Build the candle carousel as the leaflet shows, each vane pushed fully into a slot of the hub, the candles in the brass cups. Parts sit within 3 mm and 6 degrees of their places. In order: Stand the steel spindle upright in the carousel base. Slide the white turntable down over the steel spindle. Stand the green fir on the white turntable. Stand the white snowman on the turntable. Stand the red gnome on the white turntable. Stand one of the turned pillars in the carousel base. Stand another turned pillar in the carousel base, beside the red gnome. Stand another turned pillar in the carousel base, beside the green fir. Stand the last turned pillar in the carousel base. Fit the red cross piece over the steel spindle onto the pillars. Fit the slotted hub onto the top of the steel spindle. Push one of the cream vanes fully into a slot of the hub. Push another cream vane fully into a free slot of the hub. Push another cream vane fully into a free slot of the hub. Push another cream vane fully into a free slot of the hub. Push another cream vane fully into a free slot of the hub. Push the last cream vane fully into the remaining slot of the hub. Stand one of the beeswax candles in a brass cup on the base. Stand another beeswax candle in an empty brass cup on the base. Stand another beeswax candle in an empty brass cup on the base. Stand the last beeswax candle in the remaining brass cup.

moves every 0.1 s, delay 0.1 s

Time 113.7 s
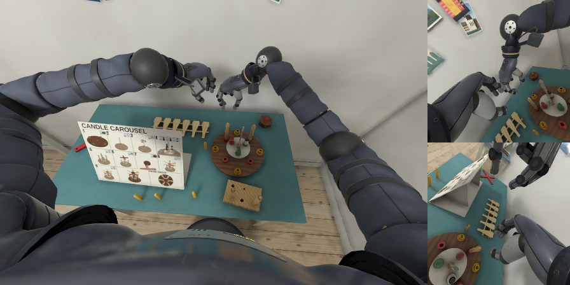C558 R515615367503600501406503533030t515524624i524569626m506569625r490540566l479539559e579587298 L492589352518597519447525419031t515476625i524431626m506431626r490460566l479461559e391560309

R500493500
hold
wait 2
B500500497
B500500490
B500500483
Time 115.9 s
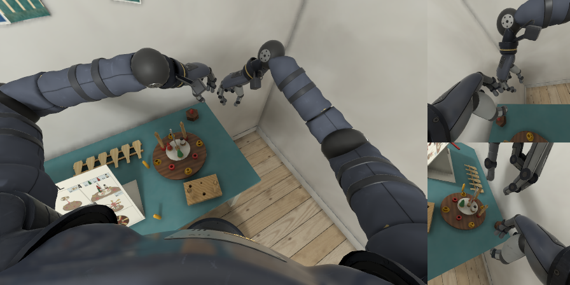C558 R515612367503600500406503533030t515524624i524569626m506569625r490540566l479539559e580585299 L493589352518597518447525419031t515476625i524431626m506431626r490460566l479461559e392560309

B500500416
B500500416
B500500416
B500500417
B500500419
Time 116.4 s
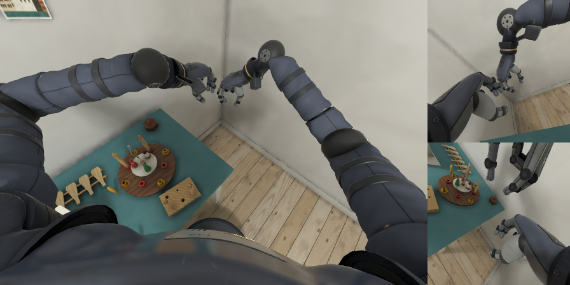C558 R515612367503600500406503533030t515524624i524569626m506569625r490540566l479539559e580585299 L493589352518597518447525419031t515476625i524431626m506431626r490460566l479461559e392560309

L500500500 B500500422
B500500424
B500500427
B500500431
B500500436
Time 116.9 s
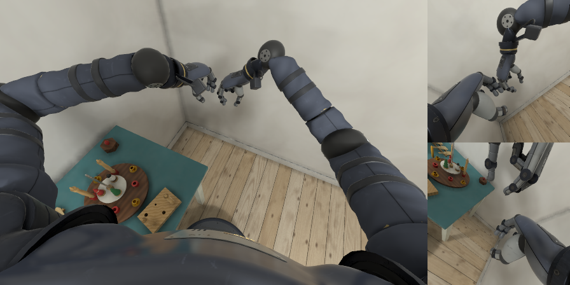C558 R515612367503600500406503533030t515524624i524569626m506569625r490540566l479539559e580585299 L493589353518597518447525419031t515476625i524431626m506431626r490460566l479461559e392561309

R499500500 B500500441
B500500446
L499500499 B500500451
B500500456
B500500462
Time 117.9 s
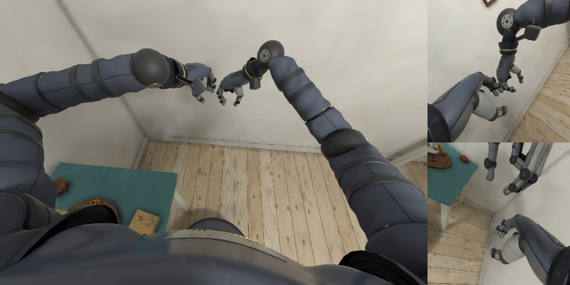C558 R515612367503600500406503533030t515524624i524569626m506569625r490540566l479539559e579585299 L493589352518597519447525419031t515476625i524431626m506431626r490460566l479461559e392561309

B494500500
R499499499 L499499499 B485500501
B474500500
B464500500
R500497495 B454500500
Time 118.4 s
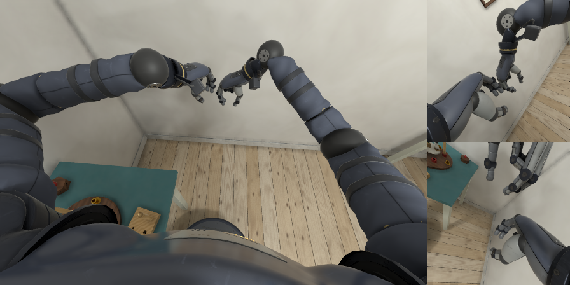C558 R515613367503600500406503533030t515524624i524569626m506569625r490540566l479539559e579585298 L492590352518597518447525419031t515476625i524431626m506431626r490460566l479461559e391560307

B447500501
B441500501
B437500500
B434500500
B433500500
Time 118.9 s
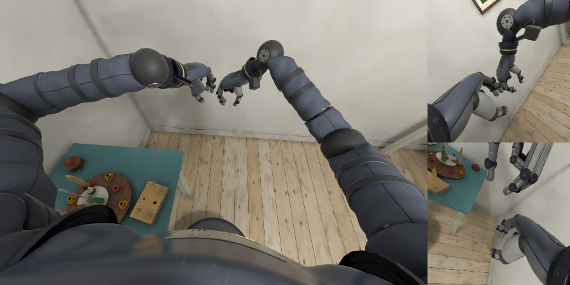C558 R515612367503600500406503533030t515524624i524569626m506569625r490540566l479539559e579585299 L492589352518597518447525419031t515476625i524431626m506431626r490460566l479461559e391560309

B435500501
B438500501
B443500500
B450500500
B458500500
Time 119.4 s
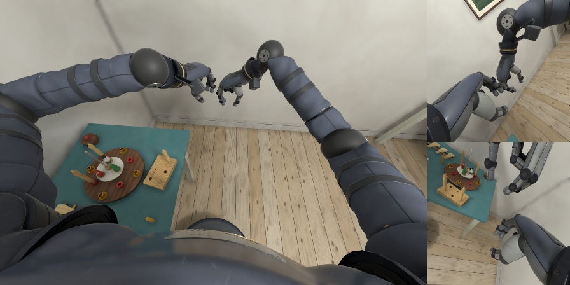C558 R515612367503600500406503533030t515524624i524569626m506569625r490540566l479539559e580585300 L492589353518597519447526419031t515476625i524431626m506431626r490460566l479461559e392561310

B467500500
B478500500
B489500501
B497500503
B501500510
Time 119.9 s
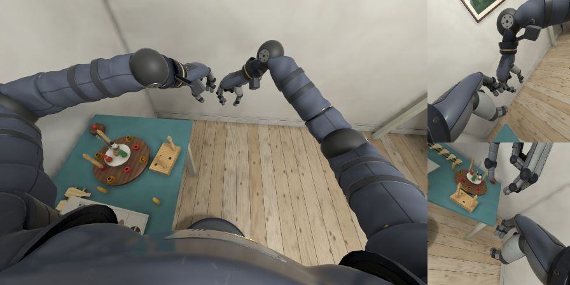C558 R515612368503600501406503533030t515524624i524569626m506569625r490540566l479539559e580585301 L492589353518597519447526419031t515476625i524431626m506431626r490460566l479461559e392561310

B501500520
B500500531
R497498498 B500500540
L497499498 B500500548
B500500556
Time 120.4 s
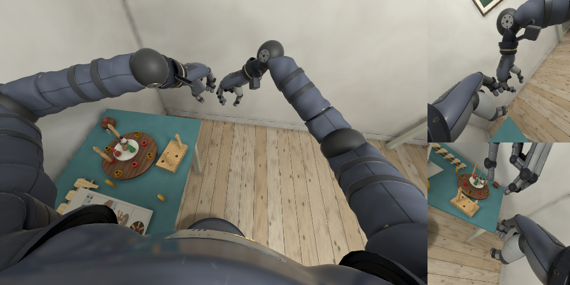C558 R515612367503600500406503533030t515524624i524569626m506569625r490540566l479539559e579585300 L492589352518597519447525419031t515476625i524431626m506431626r490460566l479461559e391561309

B500500563
R499500500 L500500500 B500500568
B500500573
B500500577
B500500579
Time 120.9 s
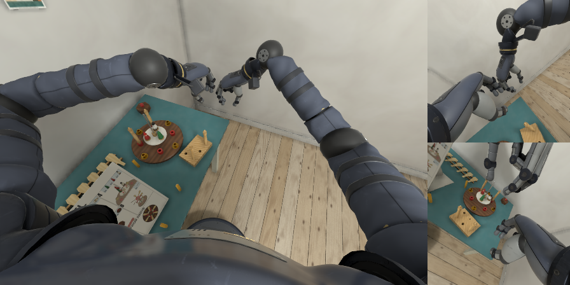C558 R514612367503600500406503533030t515524624i524569626m506569625r490540566l479539559e579585299 L492589352518597518447525419031t515476625i524431626m506431626r490460566l479461559e391560309

B500500579
B500500579
B500500578
B500500575
B500500570
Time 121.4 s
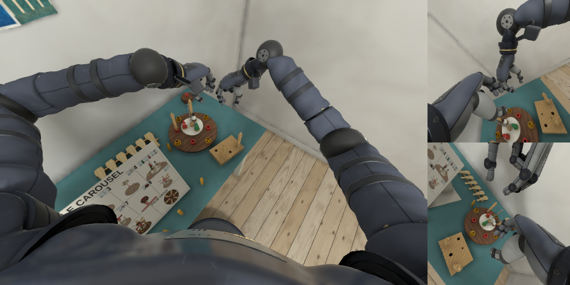C558 R514612367503600500406503533030t515524624i524569626m506569625r490540566l479539559e579585299 L492589352518597518447525419031t515476625i524431626m506431626r490460566l479461559e391560309

B500500565
B500500559
B500500551
B500500542
R502500500 B500500533
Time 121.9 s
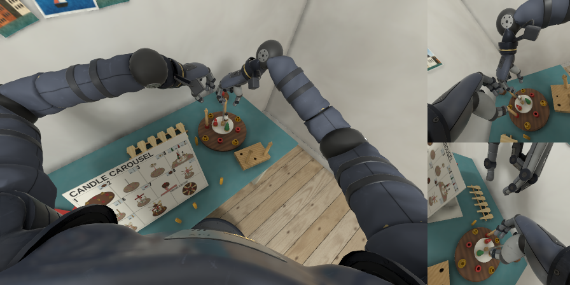C558 R514612367503600500406503533030t515524624i524569626m506569625r490540566l479539559e579585300 L492589352518597518447525419031t515476625i524431626m506431626r490460566l479461559e391561309

B500500524
L502500500 B500500514
R502500499 L503500500
hold
hold
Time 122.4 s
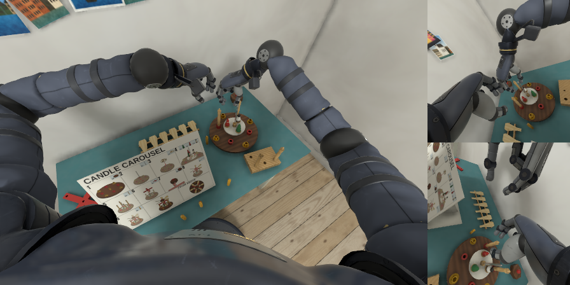C558 R515612367503600500406503533030t515524624i524569626m506569625r490540566l479539559e580585299 L492589352518597519447526419031t515476625i524431626m506431626r490460566l479461559e392561309

hold
hold
R502502497500501500500
R506505493500503500500
R512510488500505500500
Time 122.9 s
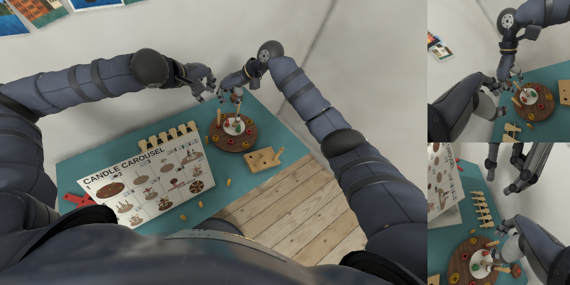C558 R515613367503600500406503534030t515524624i524569626m506569625r490540566l479539559e580585299 L493589352518597519447525419031t515476625i524431626m506431626r490460566l479461559e392561309

R517514482500507501500
R523519476500509501500
R526522472500511501500
R528524469500512501500
R529524469500512501500
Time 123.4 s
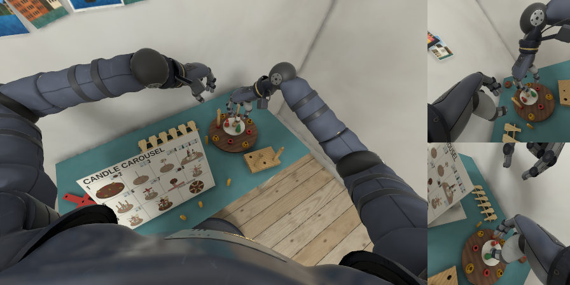C558 R525621356502600500412502547030t515524624i524569626m506569625r490540566l479539559e593595287 L492589352518597518447525419031t515476625i524431626m506431626r490460566l479461559e391561309

R529525469500512501500
R529525469500512500500
R528524469499512500500
R527523470499511501500
R523521475500510501500
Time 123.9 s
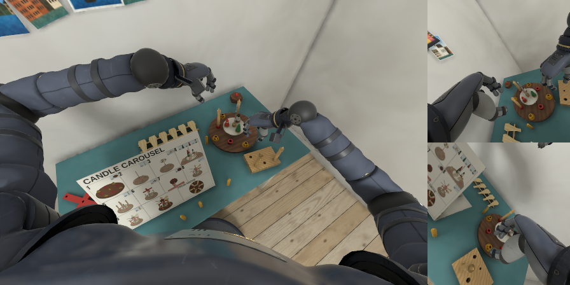C558 R541635339501600500425501566030t515524624i524569626m506569625r490540566l479539559e608602264 L492589352518597518447525419031t515476625i524431626m506431626r490460566l479461559e391561309

R519517480500508500500
R513511486500505500500
R508507492500503500500
R503503496
hold
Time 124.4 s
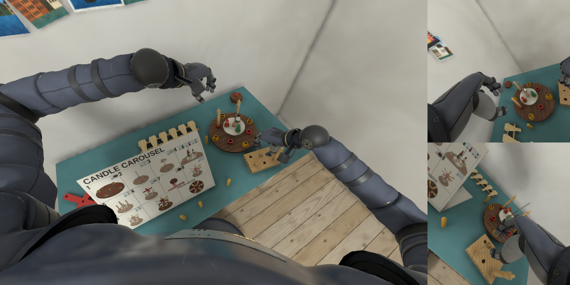C558 R550643329500600500435500576030t515524624i524569626m506569625r490540566l479539559e615602249 L492589353518597519447525419031t515476625i524431626m506431626r490460566l479461559e391561309

hold
R500504500
R500508500
R500513500
R500516500
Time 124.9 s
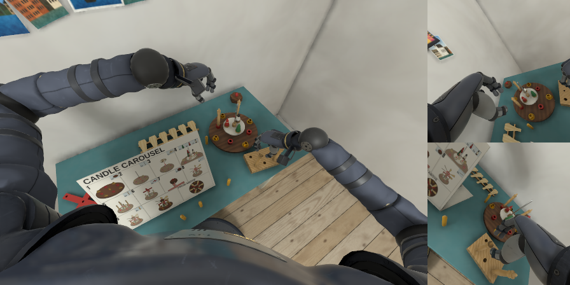C558 R550645329500600500435500576030t515524624i524569626m506569625r490540566l479539559e615602249 L492589352518597519447525419031t515476625i524431626m506431626r490460566l479461559e391561309

R500518500
R500517500
R500513500
R500509500
R500505500
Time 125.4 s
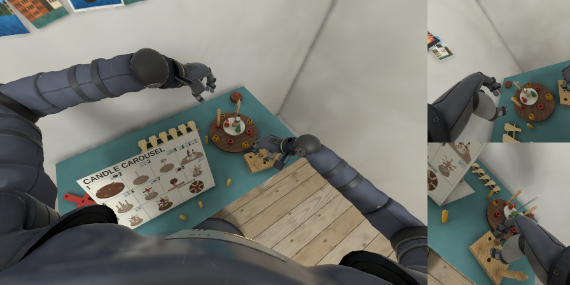C558 R550653329500600500435500576030t515524624i524569626m506569625r490540566l479539559e614605247 L492589352518597519447525419031t515476625i524431626m506431626r490460566l479461559e391561309

hold
hold
Rt500505500i500495500m500496500
Ri500494500m500495500
Rt500505500i500494500m500495500
Rt500505500i500494500m500495500
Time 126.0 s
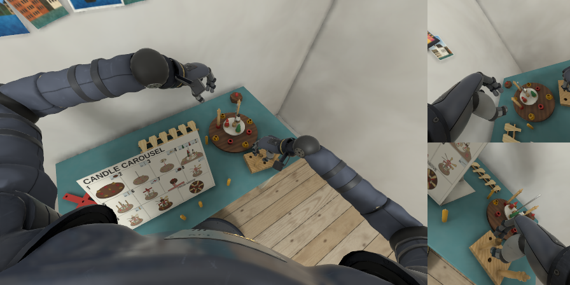C558 R550654329500600500435500576023t515528624i524565626m506566625r490540566l479539559e613605247 L492589352518597519447525419031t515476625i524431626m506431626r490460566l479461559e391561309

Rt500504500i500494500m500495500
Rt500505500i500494500m500495500
Rt500505500i500494500m500495500
Rt500501499i499498499m500500499
Rt500504499i499498499m500499499r500500499l500501499
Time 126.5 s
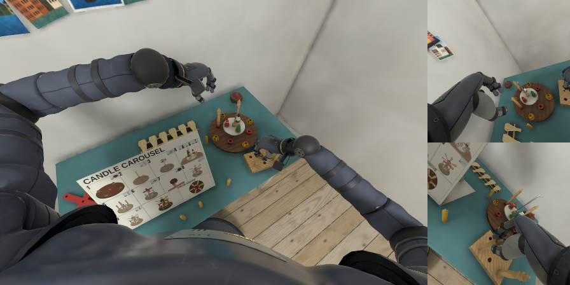C558 R550654329500600500435500576012t515532625i524558626m506560626r490540566l479539559e613605247 L492589352518597519447525419031t515476625i524431626m506431626r490460566l479461559e391561309

Rt500505498r500500498l500501498
Rr500500497
Rt501504499l501500498
R500499500
R500495500m500498499r500501498
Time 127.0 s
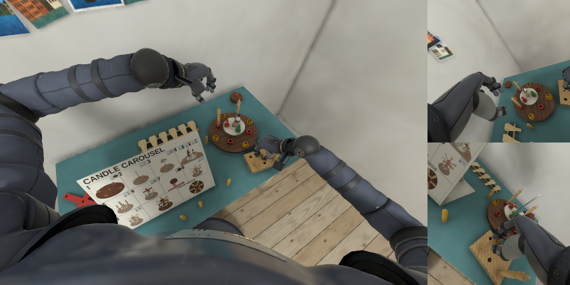C558 R550654329500600500435500576011t515533624i524558626m506560625r490540563l479540557e613605247 L492589352518597519447525419031t515476625i524431626m506431626r490460566l479461559e391561309

R500490500
R500485500
R500482500
R500484500
R499488500
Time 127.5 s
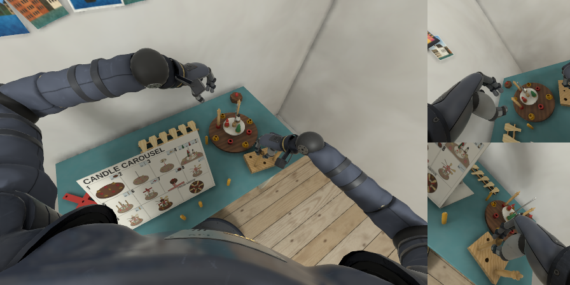C558 R550648329500600500435500576011t515533624i524558626m506560625r490541561l479539556e615604248 L492589352518597519447525419031t515476625i524431626m506431626r490460566l479461559e391561309

R500494500
hold
hold
R497499504
R493498508500498500500
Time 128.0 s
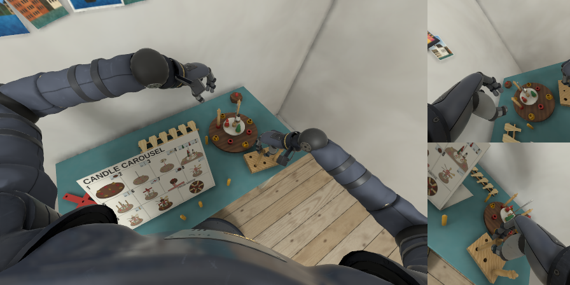C558 R550645329500600500435500576011t515533624i524558626m506560625r490541561l479539556e615603248 L492589352518597519447525419031t515476625i524431626m506431626r490460566l479461559e391561309

R486497515499495500500
R481496523499493500500
R474494530500492500500
R470493535500490501500
R468493538500489501500
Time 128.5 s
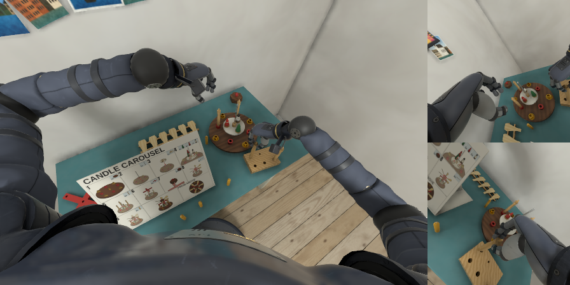C558 R542644339500600499428501569011t515533624i524558626m506560625r490541561l479539556e608605261 L492589352518597519447525419031t515476625i524431626m506431626r490460566l479461559e391561309

R468493538500489500500
R469493535501490500500
R473494531501491501500
R480501523500493501500
R487507516501496500500
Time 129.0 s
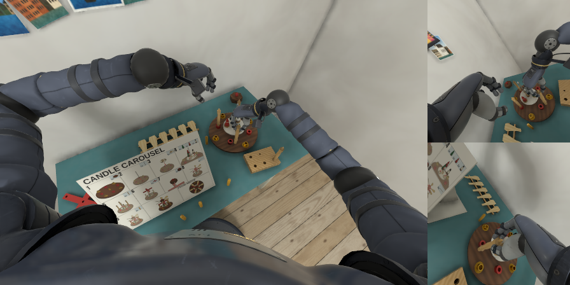C558 R525640359499600499415500553011t515533624i524558626m506560625r490541561l479539556e590601283 L492589352518597519447525419031t515476625i524431626m506431626r490460566l479461559e392561309

R493511508501498500500
R498510503
R500506500
hold
hold
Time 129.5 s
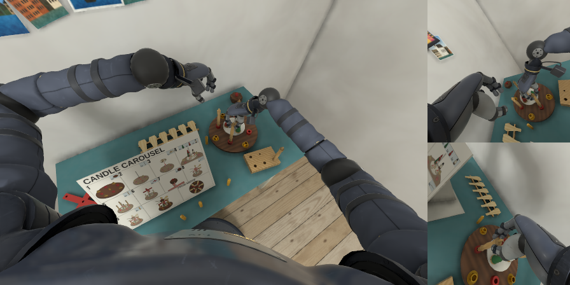C558 R521645363499600499413500550011t515533624i524558626m506560625r490541561l479539556e584601286 L492589352518597519447525419031t515476625i524431626m506431626r490460566l479461559e391561309

hold
R501500500
R501501500
hold
R500502500
R500503500
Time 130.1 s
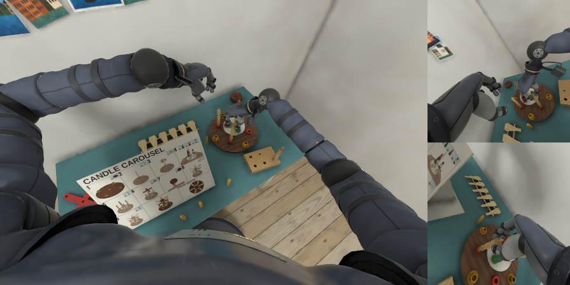C558 R521645363499600499413499550011t515533624i524558626m506560625r490541561l479539556e584601286 L492589352518597519447525419031t515476625i524431626m506431626r490460566l479461559e391561309

R500504500
R500503500
hold
hold
hold
R500504499501500500500
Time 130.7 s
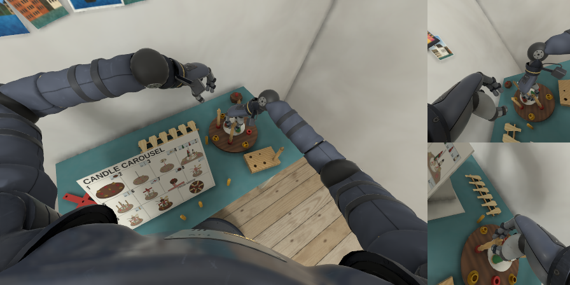C558 R522646363499600499413499550011t515533624i524558626m506560625r490541561l479539556e584602286 L492589352518597519447525419031t515476625i524431626m506431626r490460566l479461559e391561309

R499507499
R500509499
R500508499
hold
R499501500
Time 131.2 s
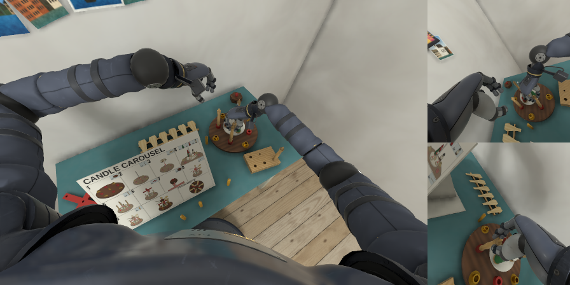C558 R521650363499600500413499550011t515533624i524558626m506560625r490541561l479539556e583603285 L492589352518597519447525419031t515476625i524431626m506431626r490460566l479461559e392561309

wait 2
Rt500503499m500499500
Rt500501500i500499500
Rt500499500i500501500m500501500
Rt500498500i500502500m500502500
Rt500497500i500504500m500504500
Rt500496500i500505500m500505500
Rt500494500i500510500m500507500r500500502l500500502
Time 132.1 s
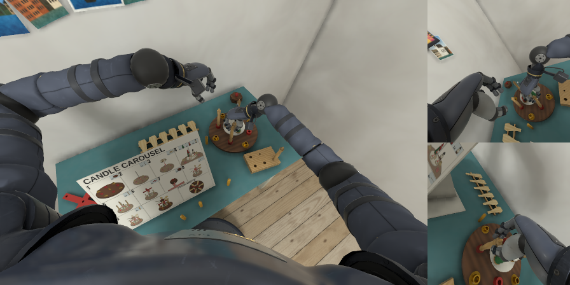C558 R521650363499600500413499550016t515530624i524560626m506562625r490541561l479539556e583603285 L492589352518597519447525419031t515476625i524431626m506431626r490460566l479461559e392561309

hold
Rr500499503
Rr500500502l500500502
Ri500500499r500500502
hold
hold
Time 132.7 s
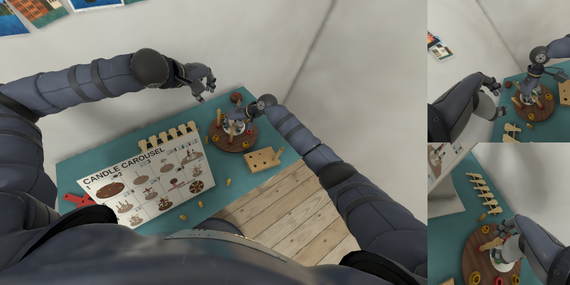C558 R521650363499600500413499550030t515525624i524569625m506569625r490541565l479539559e583603285 L492589352518597519447525419031t515476625i524431626m506431626r490460566l479461559e392561309

hold
R500495500
R500488500
R501479500
R503474499
R508477496500501500500
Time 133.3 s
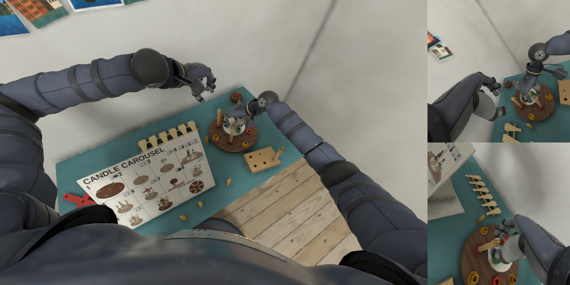C558 R521645363499600500413499550030t515524624i524569625m506569625r490541566l479539560e584602286 L492589352518597519447525419031t515476625i524431626m506431626r490460566l479461559e392561309

R516484492500503500500
R528493487500505500500
R538501482500507500500
R544505479499508500500
R546505477499508500500
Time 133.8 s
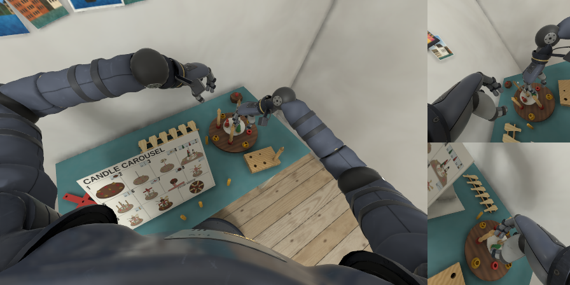C558 R533638358499600501417499556030t515524624i524569625m506569625r490541566l479539560e596601279 L492589352518597518447525419031t515476625i524431626m506431626r490460566l479461559e392561309

R547505477500509500500
R547505477500509499500
R547505477499508499500
R546505478499508500500
R541505481499507500500
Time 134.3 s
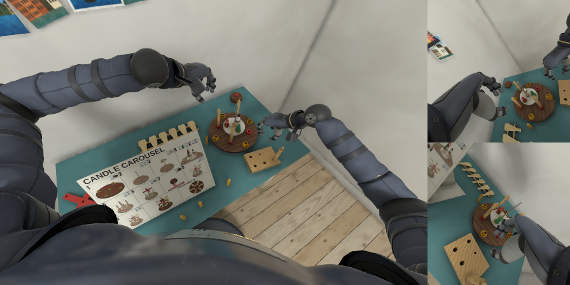C558 R559641345500600500427500569030t515524624i524569625m506569625r490541566l479539560e613600260 L492589352518597518447525419031t515476625i524431626m506431626r490460566l479461559e391561309

R533504484500506500500
R523503489500504500500
R514501494500503500500
R506500497e505494497
hold
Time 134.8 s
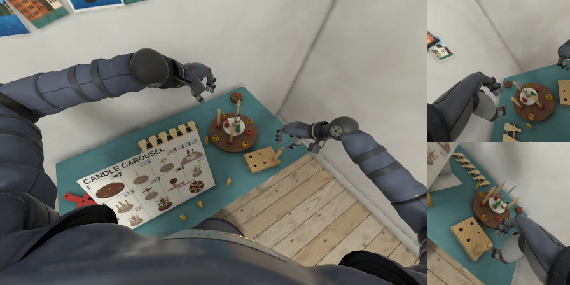C558 R575643338499600500435499576030t515524624i524569625m506569625r490541566l479539560e621596247 L492589353518597519447525419031t515476625i524431626m506431626r490460566l479461559e391561309

hold
hold
R500504500
R500508500
R499512500
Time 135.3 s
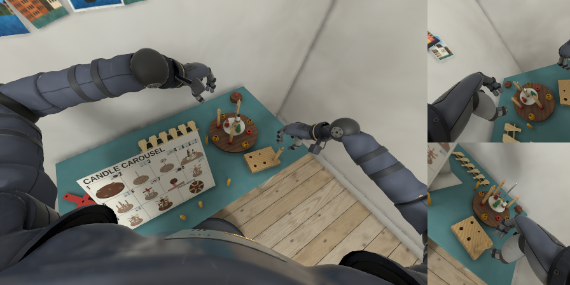C558 R575644337500600500435500576030t515524624i524569625m506569625r490541566l479539560e622595247 L492589352518597519447525419031t515476625i524431626m506431626r490460566l479461559e391561309

R499515500
R500518500499500499500
R500517500
R499513500
R500509499
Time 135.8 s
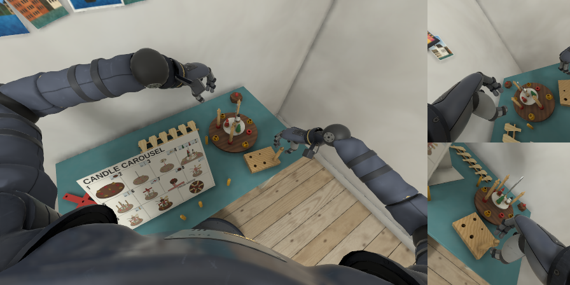C558 R575652337500600499435501576030t515524624i524569625m506569625r490541566l479539560e620598247 L492589352518597519447525419031t515476625i524431626m506431626r490460566l479461559e391561309

R500505499
hold
hold
Rt500505500i500497500m500496500
Ri500496500m500495500
Rt500505500m500495500
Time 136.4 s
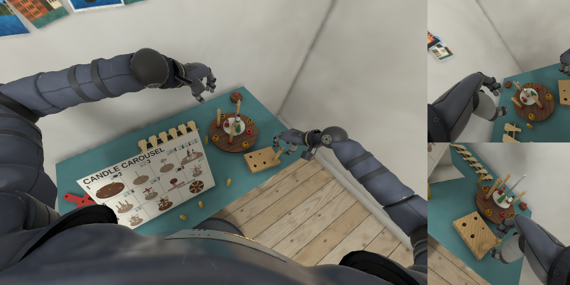C558 R575654337500600499435501576028t515525624i524569625m506568625r490541566l479539560e619599247 L492589352518597519447525419031t515476625i524431626m506431626r490460566l479461559e391561309

Rt500505500i500496500m500495500
Rt500504500i500496500m500495500
Rt500504500i500496500m500495500
Rt500505500i500496500m500495500
Rt500500499i500496501m500500499
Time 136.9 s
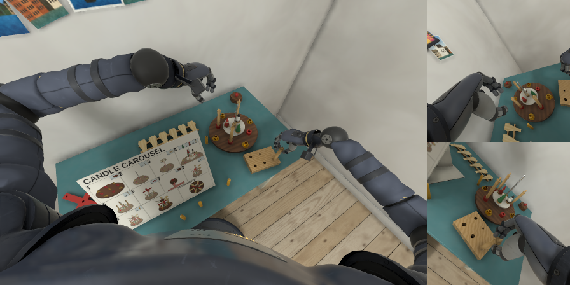C558 R575654337500600499435501576014t515532625i524562625m506561625r490541566l479539560e619599247 L492589352518597519447525419031t515476625i524431626m506431626r490460566l479461559e391561309

Rt500499499i500496500m500501499
Ri500494500
Rt500504499i499498499m500498500
Rt500506499r500500498l500500498
Rr500500497
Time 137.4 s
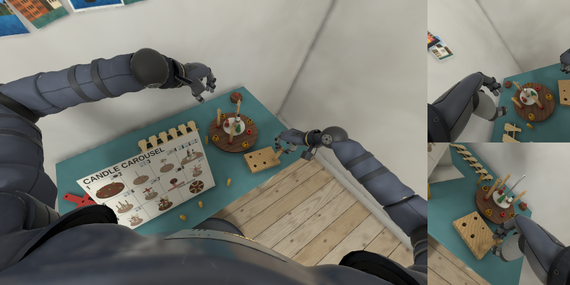C558 R575654337500600499435501576013t515531624i524557626m507561625r490541566l479539560e619598247 L492589352518597519447525419031t515476625i524431626m506431626r490460566l479461559e391561309

Rl500500497
R500499500r500500498
R500495500m500497499
R500491500
R500485500
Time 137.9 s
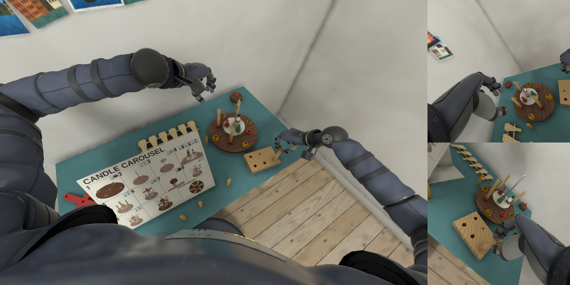C558 R575653337500600499435501576012t515533624i524559625m507561626r490541562l478539556e619598247 L492589352518597519447525419031t515476625i524431626m506431626r490460566l479461559e391561309

R500482500
R500484500
R500488500
R500493500
hold
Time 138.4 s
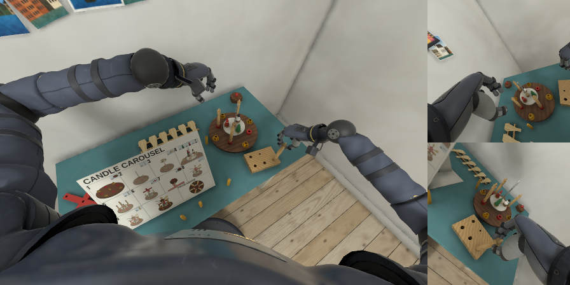C558 R575646337500600499435501576012t515533624i524558625m507561626r490541562l478539556e621596247 L492589352518597519447525419031t515476625i524431626m506431626r490460566l479461559e391561309

R500500500
hold
R499500501
R497499504
R494498509500499500500
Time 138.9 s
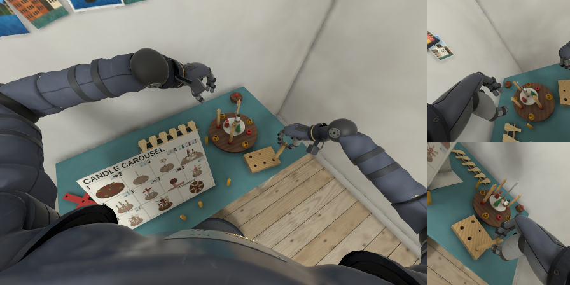C558 R575645337500600499435501576012t515533624i524558625m507561626r490541562l478539556e621596247 L492589352518597519447525419031t515476625i524431626m506431626r490460566l479461559e391561309

R488497519501498500500
R481496528
R476494536501498499500
R472493542501498499500
R470493544501498499500
